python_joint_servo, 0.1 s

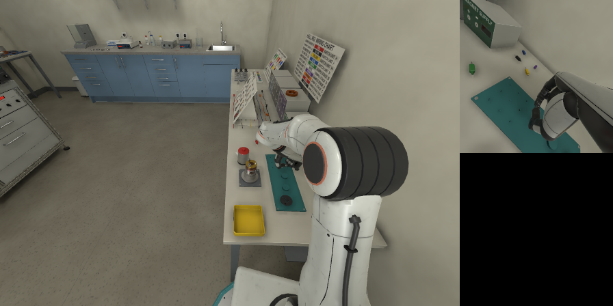R joints -16 23 103 -66 67 91, 653 30 47, 3 -2 -100, 43 -90 3, 0, tips 25 54 154, 26 82 157, 9 64 89, -14 61 79, -31 59 72. Torso joints 459. Camera 23 176 682, 72 17 -68, 23 -97 0
arm.servo_j([-0.280, 0.395, 1.798, -1.146, 1.163, 1.582])
arm.gripper.move(0.000)
arm.move_thumb(0.025, 0.054, 0.154)
arm.move_index(0.026, 0.082, 0.157)
arm.move_middle(0.009, 0.064, 0.089)
arm.move_ring(-0.014, 0.061, 0.079)
arm.move_little(-0.031, 0.059, 0.072)
torso.move(0.459)

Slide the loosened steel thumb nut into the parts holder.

arm.servo_j([-0.271, 0.498, 1.713, -1.155, 1.273, 1.664])
arm.move_thumb(0.026, 0.062, 0.151)
arm.move_index(0.028, 0.074, 0.153)
arm.move_middle(0.009, 0.064, 0.088)
arm.move_little(-0.030, 0.059, 0.073)
